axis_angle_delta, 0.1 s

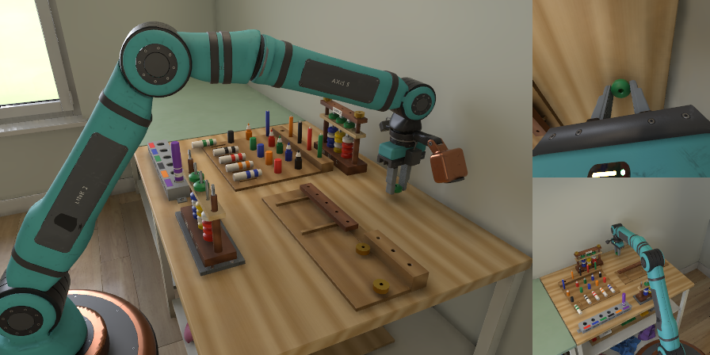R 884 -296 790, 0 0 -100, 100 -9 0, 30. Base. Camera 134 -838 1258, 49 74 -45, 83 -56 -1

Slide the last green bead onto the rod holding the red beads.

position: -3.7 0.5 4.2; rotation: 0.01 0.01 1.00 6.5; gripper: 0.0
base: 0.0 0.0 0.0
